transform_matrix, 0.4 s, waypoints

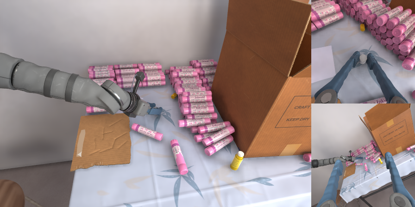R 487 -274 293, 57 82 -7, 75 -55 -36, 124. L 686 306 27, 77 8 -63, 10 -99 0, 21. Camera 311 -99 491, 53 57 -62, 75 -66 3
right matrix: 0.337 0.751 0.567 0.487 -0.154 -0.550 0.820 -0.274 0.929 -0.364 -0.070 0.293; gripper: 0.124
left matrix: 0.630 0.102 0.770 0.686 0.067 -0.995 0.076 0.306 0.773 0.004 -0.634 0.027; gripper: 0.021

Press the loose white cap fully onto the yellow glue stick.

left matrix: 0.631 0.102 0.769 0.688 0.067 -0.995 0.077 0.263 0.773 0.003 -0.635 0.077; gripper: 0.011
